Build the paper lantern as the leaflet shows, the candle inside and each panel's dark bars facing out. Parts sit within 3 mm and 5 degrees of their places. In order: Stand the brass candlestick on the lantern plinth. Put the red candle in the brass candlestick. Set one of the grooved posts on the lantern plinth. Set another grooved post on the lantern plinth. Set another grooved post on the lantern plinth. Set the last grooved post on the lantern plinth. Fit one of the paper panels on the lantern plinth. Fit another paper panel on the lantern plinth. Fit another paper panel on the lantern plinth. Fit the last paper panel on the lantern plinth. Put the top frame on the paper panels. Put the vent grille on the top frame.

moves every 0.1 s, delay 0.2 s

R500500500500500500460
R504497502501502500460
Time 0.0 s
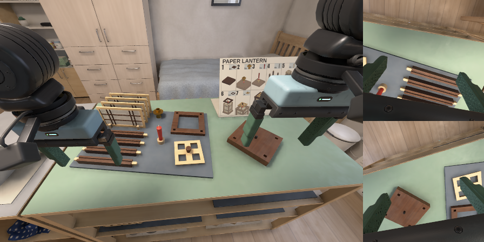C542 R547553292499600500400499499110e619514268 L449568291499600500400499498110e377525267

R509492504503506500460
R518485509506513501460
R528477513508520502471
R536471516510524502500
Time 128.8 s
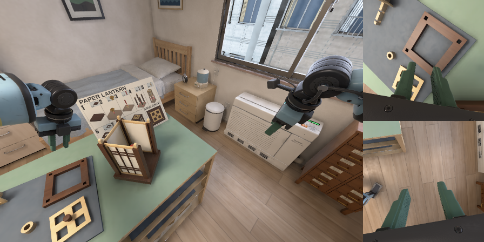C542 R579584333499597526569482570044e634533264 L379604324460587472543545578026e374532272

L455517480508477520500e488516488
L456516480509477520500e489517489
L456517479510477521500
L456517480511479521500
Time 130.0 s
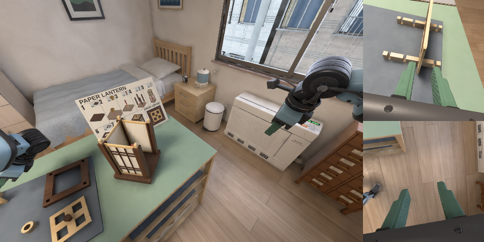C542 R579584333499597526569482570044e634533264 L329625300431558457447500585026e364551260

hold
L500501500
hold
hold
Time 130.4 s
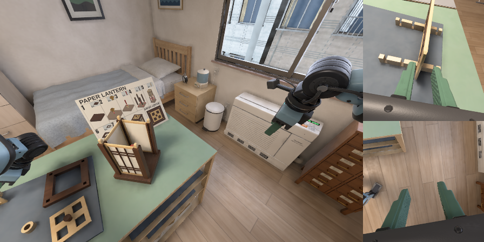C542 R579584333499597526569482570044e634533264 L327626299430557457447500585026e364551260

L498502498
L496504496500501499500
L493507493500502499500e495507490
L491509492
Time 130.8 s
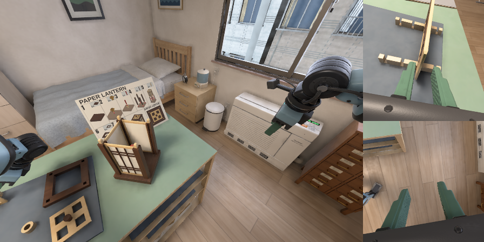C542 R579584333499597526569482570044e634533264 L327627299430558457447500585026e364552259

L490510492500501500500
L490508494
L493507496
L496504497
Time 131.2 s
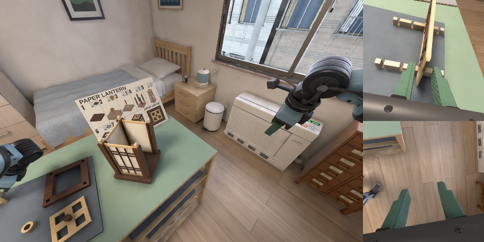C542 R579583333499597526569482570044e634533264 L322631295430558458449500586026e362554256

hold
L499500500
L500500500500500500474
hold
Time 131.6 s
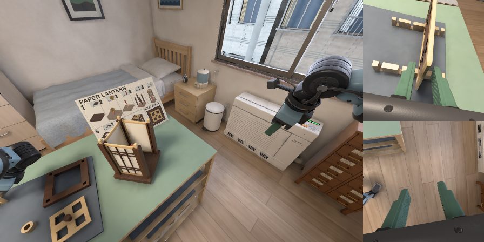C542 R579584333499597526569482570044e634533264 L321632295430558458449500586026e362554256

L500500500
hold
hold
hold
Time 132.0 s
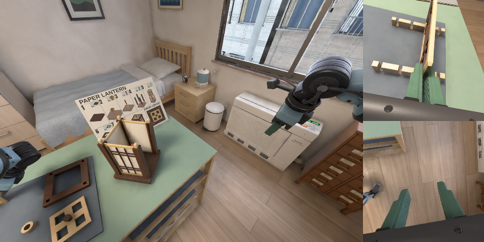C542 R579584333499597526569482570044e634533264 L321632295430558458449501586005e362554256

hold
L500496500
L500490500
L500481500
L499474500
L499474500
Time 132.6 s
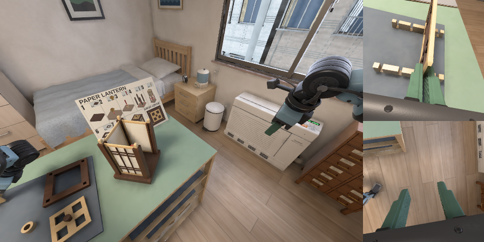C542 R579584333499597526569482570044e634533264 L322628295430558458449501586005e361553254

L499480500
L500490500
hold
L500500500
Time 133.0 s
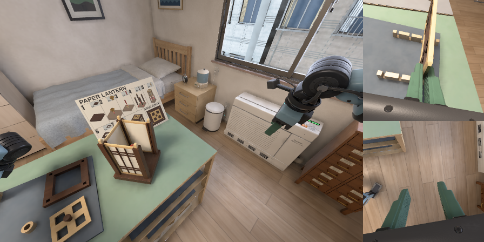C542 R579584333499597526569482570044e634533264 L321619295430558458449500586005e359550251

hold
L500498500
L501492500
L502483501501500500500
L506469502503500499500
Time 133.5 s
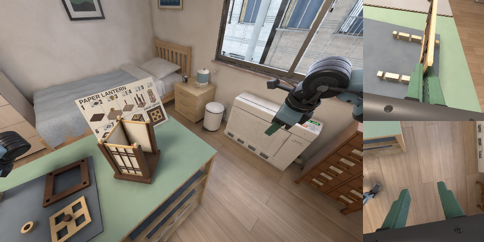C542 R579584333499597526569482570044e634533264 L322618295430558458449501586005e359550250

L511459503505499498500
L520455506508498497500
L528457509511497496500
L536461511513496495500e498488492
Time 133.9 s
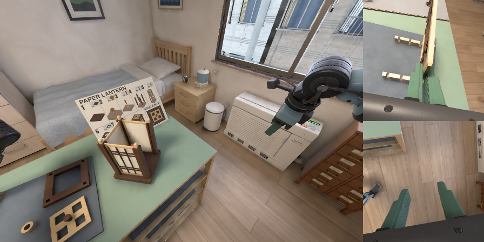C542 R579583333499597526569482570044e634533264 L327603297432563462448495585005e357546244

L541465512514496495500e500488498
L544468513514496494500e501489502
L545470513514496493500e502485504
L546470514514495493500e504480508
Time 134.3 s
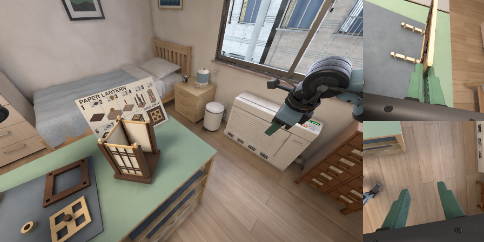C542 R579583333499597526569482570044e634533264 L344587301440575473443482580005e357542242

L547469514514495493500e505479509
L547471514513495493500e505481511
L548471514514495492500e507483511
L548470514514494491500
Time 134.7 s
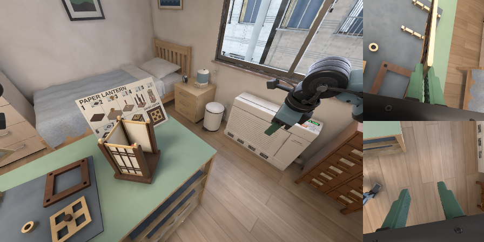C542 R579584333499597526569482570044e634533264 L363574307449585486435473571005e359534245

L547469513514494491500
L547470513513494491500
L548470513513495491500
L548469513513494490500e511481512
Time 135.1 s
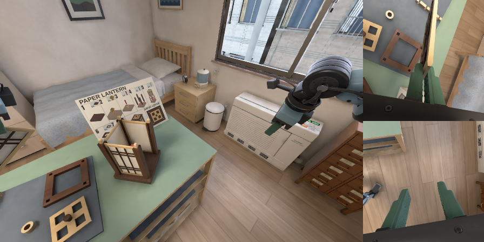C542 R579584333499597526569482570044e634533264 L383561313461592501426468559005e362527251

L548469513513494490500e512479511
L547469512513494490500e513480511
L548470512513494489500e515481513
L549471513513494488500e515482512
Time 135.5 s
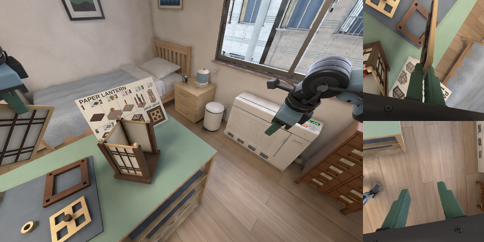C542 R579583333499597526569482570044e634532264 L406546319475595518416469544005e368518256

L550472513513494488500e516482512
L551476513512494488500e517484513
L553478513512494487500e517486513
L554483513512494487500e519486514
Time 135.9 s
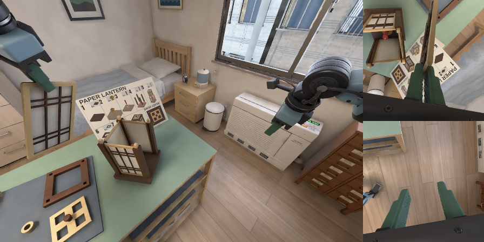C542 R579584333499597526569482570044e634533264 L425536324487594532408476532005e375511262

L555488513512494487500e519488514
L554493513512495486500e519492515
L550499513510495487500e518495515
L541505510508496489500e514497512
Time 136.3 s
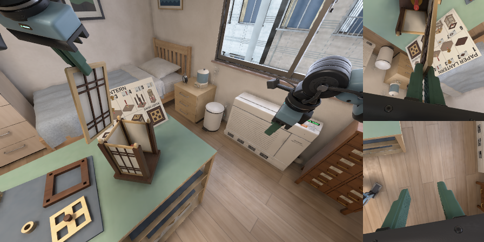C542 R579584333499597526569482570044e634532264 L451530330503587550402492519005e383505268

L530509507506497493500
L517511505504499496500
L508509503
L502505501
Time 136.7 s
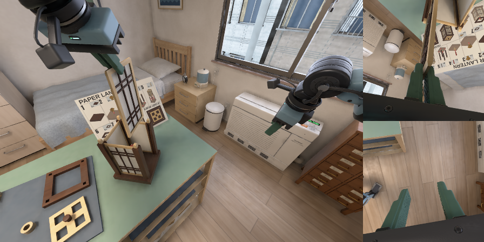C542 R579583333499597526569482570044e634533264 L462533333508582556401499515005e388505272

hold
hold
L500502500
L500504500501499500500
L500506501
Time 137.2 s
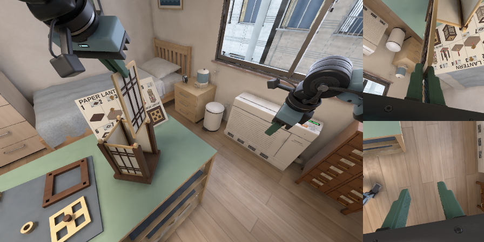C542 R579583333499597526569482570044e634533264 L463534333509582557401500516005e388505273

L500507501501499501500
L501508501
L501508501
L500509500
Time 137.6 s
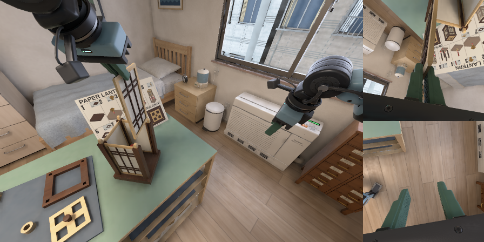C542 R579583333499597526569482570044e634533264 L463537333507581558401499514005e389506273

L500510500
L500510500
L500511500
L500510500
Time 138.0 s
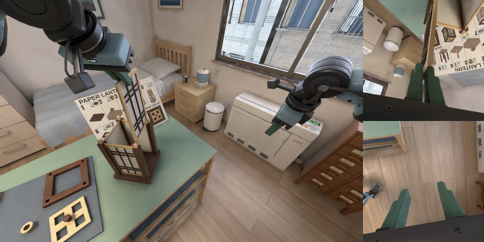C542 R579583333499597526569482570044e634533264 L463541333507581558401499514005e388508274

L500509500
L500506500
L500504500
hold
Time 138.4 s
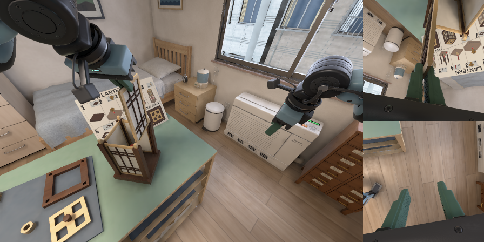C542 R579583333499597526569482570044e634533264 L463545333507581558401499514005e387509275

hold
hold
L500502500
L500506500501500501500
L500512499e499501500
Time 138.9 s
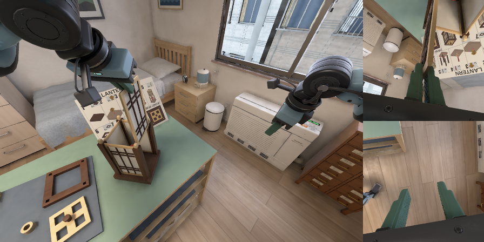C542 R579583333499597526569482570044e634533264 L463546333507581558401499514005e387510275

L500518499e499503501
L500524500
L500530500
L500533500
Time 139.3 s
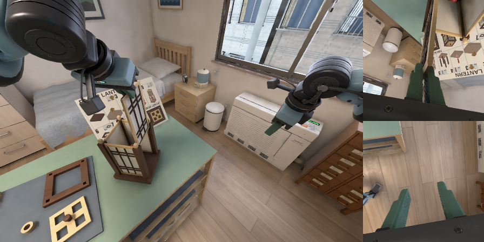C542 R579584333499597526569482570044e634533264 L463552333506581559401498514005e387512276

L500535500
L500536500e500514507
L500536500e501514507
L500536500e500515507
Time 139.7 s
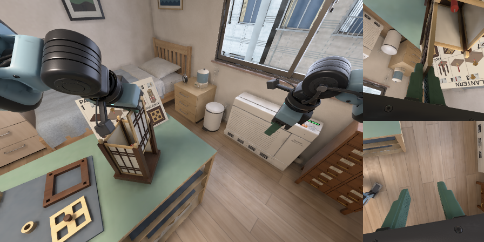C542 R579584333499597526569482570044e634533264 L463567333507581558401498515005e386518279

L500534501e501515507
L500537500e502516508
L500533500500499500500
L500528500
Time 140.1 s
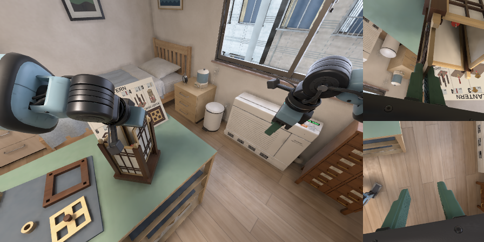C542 R579584333499597526569482570044e634533264 L463582333507581558401498515005e386525282

L500525500
L500517500
L500511500
L500507500
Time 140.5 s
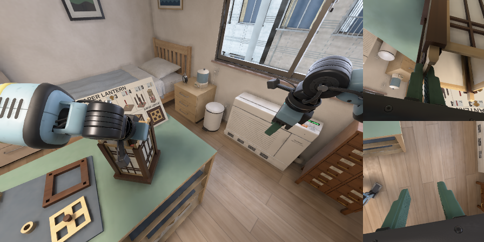C542 R579583333499597526569482570044e634533264 L463594333506581558401498514005e387531284

L500505500
hold
hold
L500501500500500500515
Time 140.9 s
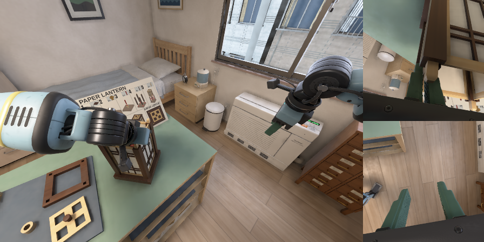C542 R579583333499597526569482570044e634533264 L463596333506581558401498514005e387532285

hold
hold
hold
L499498499
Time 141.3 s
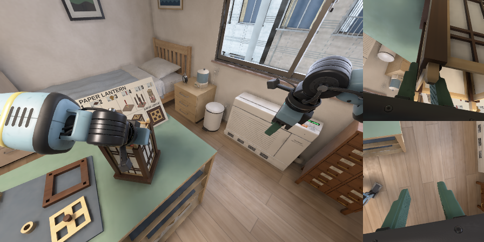C542 R579583333499597526569482570044e634533264 L463597333506581558401498514020e387532285

L499494497
L496486496
L492477495499499499500e492486489
L486469499496497498530e488481484
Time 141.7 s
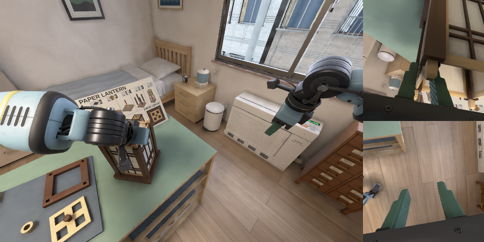C542 R579583333499597526569482570044e634533264 L462594332506581558401498514020e386531284

L479465508494495497500
L473466517493494497500
L468471524492493497500
L464479527492493497500
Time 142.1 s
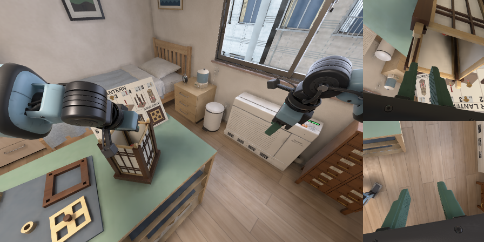C542 R579583333499597526569482570044e634533264 L454580335506585553400502507020e380524277

L460487525492493497500
L455497520493493497500e489504489
L452506513493492497500
L451514507493492498500
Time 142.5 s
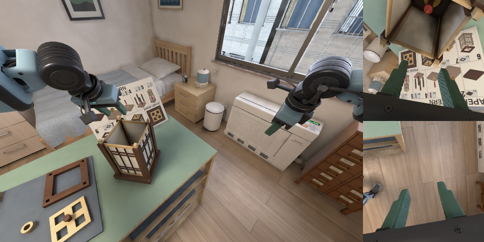C542 R579583333499597526569482570044e634533264 L437574345505590543400507496050e376525272

L451520503492492498500
L451523501492492498500
L451525499492492499500e489509487
L454526497493492499500
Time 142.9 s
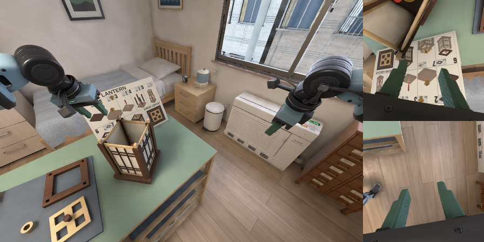C542 R579583333499597526569482570044e634533264 L416581347504594533402510484050e370531266

L456528496493492499500
L459534492492492499500
L465537489492492499500
L474542485493491499500
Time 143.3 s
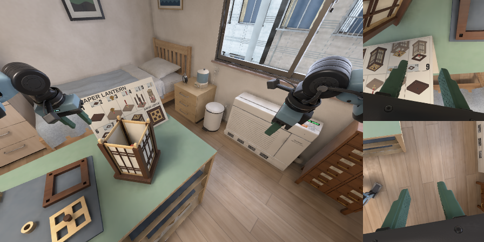C542 R579584333499597526569482570044e634533264 L397594345503598522405509471050e366536262

L482545481493491500500
L488547478492492500500e497511496
L493548477493492500500e498510498
L495548478493492500500
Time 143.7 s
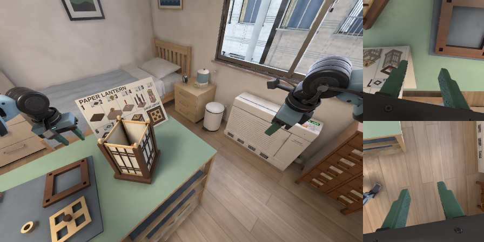C542 R579583333499597526569482570044e634533264 L388613337501599511409506459050e364542260

L497546480493493500500
L498539486495494500500
L499534490496496501500
L500525494498498501500
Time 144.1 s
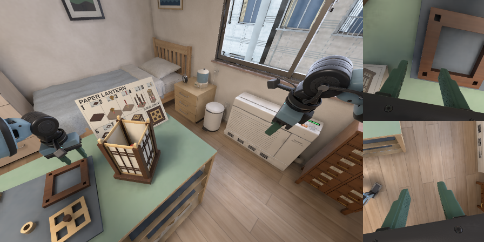C542 R579583333499597526569482570044e634533264 L386632329501600502414501449050e364547260

L500516497
L500508499500499500500
L500503500
hold
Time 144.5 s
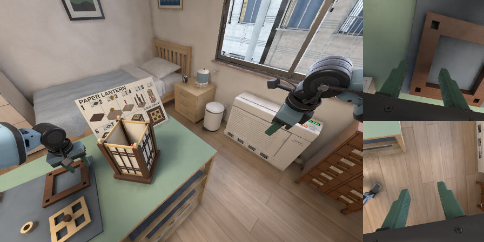C542 R579583333499597526569482570044e634533264 L386640327500600500415500447050e365550262

hold
L500503500
L500506499500501500500
L500510499
L500512499e503501505
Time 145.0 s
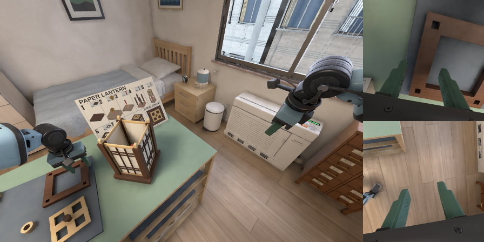C542 R579583333499597526569482570044e634533264 L386641327500600500415500447050e365551262

L500513499
L500512500
L500510500500501500500
L500505501
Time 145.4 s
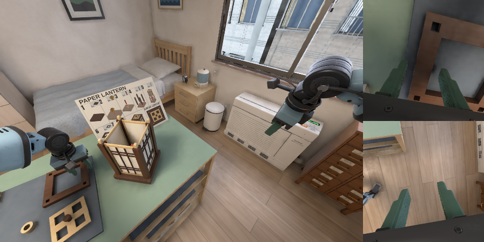C542 R579583333499597526569482570044e634533264 L386646326500600500415500447050e366552264

L500502500500500500500
hold
hold
L500500500500500500460
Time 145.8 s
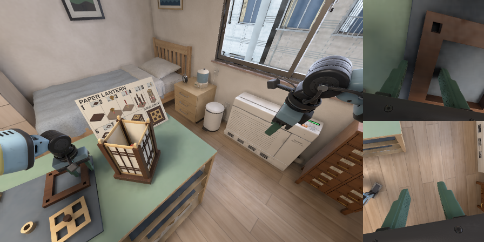C542 R579583333499597526569482570044e634533264 L386648327500600500415500448050e367553264

L500500500500500500460
L500500500500500500460
L500500500500500500467
hold
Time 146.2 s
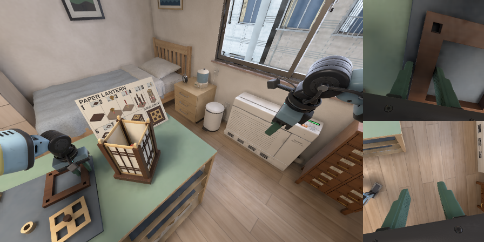C542 R579583333499597526569482570044e634533264 L386648327500600500415500448028e367553264

hold
L500499500
L500496500
L499492500
L499485500
L500479500
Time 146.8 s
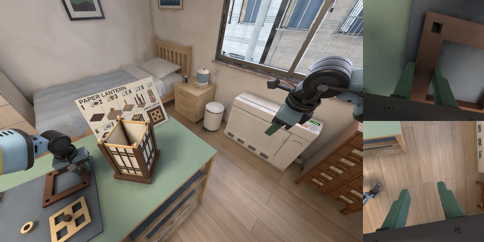C542 R579583333499597526569482570044e634533264 L386647326500600500415500448028e366552264

L500479500
L500484500
L500491500
hold
